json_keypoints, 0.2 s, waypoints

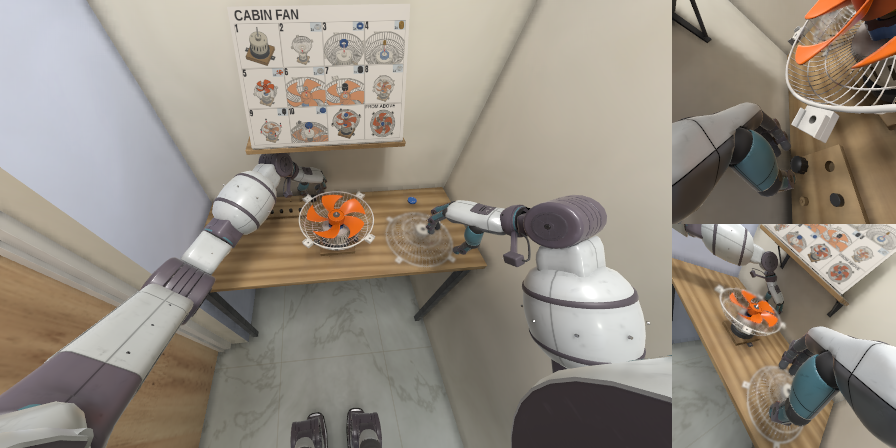R 470 -342 226, 14 0 -99, 86 50 12, 60, tips 21 18 153, 34 98 154, 9 99 155. L 857 32 72, 32 6 -95, -34 94 -5, 35, tips 21 -31 153, 34 -86 154, 9 -85 154. Base. Head -5 51. Camera 141 -7 732, 62 -6 -78, -9 -100 0
{"right": {"points": [453.4, -341.9, 345.2, 435.1, -362.1, 221.7, 504.3, -322.1, 231.0], "thumb": [21.2, 17.5, 153.5], "index": [34.1, 97.8, 154.4], "middle": [8.6, 98.8, 154.7]}, "left": {"points": [819.1, 24.3, 185.8, 847.9, 57.4, 70.8, 866.3, 6.1, 73.6], "thumb": [21.1, -30.5, 153.2], "index": [33.8, -85.6, 154.3], "middle": [8.9, -85.3, 154.4]}, "base": [0.0, 0.0, 0.000], "head": [-0.090, 0.894]}

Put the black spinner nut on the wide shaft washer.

{"right": {"points": [453.3, -341.7, 345.3, 435.0, -362.0, 221.7, 504.2, -322.0, 231.1], "thumb": [21.3, 16.9, 153.5], "index": [34.1, 98.0, 154.4], "middle": [8.6, 98.9, 154.7]}, "left": {"points": [820.0, 22.4, 177.7, 848.7, 56.7, 63.0, 867.3, 4.9, 65.4], "thumb": [20.9, -30.5, 153.1], "index": [33.8, -85.2, 154.4], "middle": [8.9, -85.4, 154.4]}, "base": [-0.1, 0.0, 0.000], "head": [-0.089, 0.894]}
